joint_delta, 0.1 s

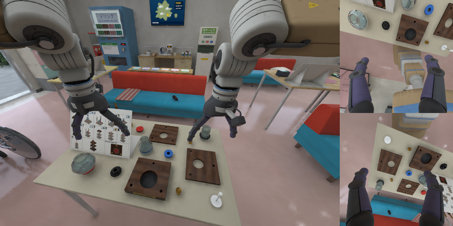R joints 132 20 -105 101 -83 37 78, 370 -178 369, 0 0 -100, 0 100 0, 126, tips 0 -74 146, 0 74 147. L joints 135 14 -113 88 -82 42 -111, 401 175 385, 0 0 -100, 0 -100 0, 126, tips 0 75 146, 0 -74 147. Torso joints 494. Base. Head -6 35. Camera 112 -9 660, 81 -9 -58, -11 -99 0

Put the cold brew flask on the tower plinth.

R500500500501500500501500 L500500501501500500501500 B519508488
